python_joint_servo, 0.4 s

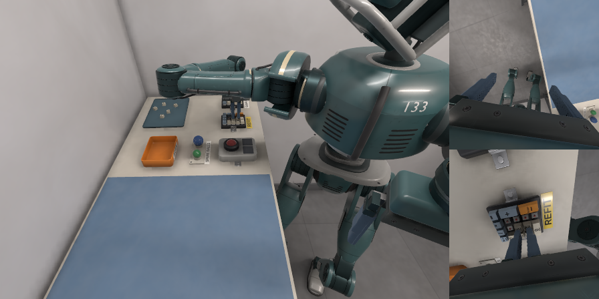R joints 94 61 96 132 89 88 -44, -86 -443 51, 13 7 -99, -51 86 0, 12. L joints 119 26 -92 96 -63 98 -108, 411 68 276, 0 0 -100, 0 -100 0, 110. Torso joints 370. Base. Camera 633 -68 586, -63 -39 -67, -50 87 -3
right.servo_j([1.644, 1.072, 1.675, 2.311, 1.557, 1.529, -0.771])
right.gripper.move(0.012)
left.servo_j([2.076, 0.446, -1.599, 1.676, -1.096, 1.708, -1.884])
left.gripper.move(0.110)
torso.move(0.370)
base.move(0.000, 0.000, 0.000)

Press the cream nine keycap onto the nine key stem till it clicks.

right.servo_j([1.593, 0.959, 1.675, 2.072, 1.596, 1.495, -0.654])
right.gripper.move(0.022)
left.servo_j([2.073, 0.447, -1.601, 1.681, -1.098, 1.703, -1.883])
torso.move(0.372)
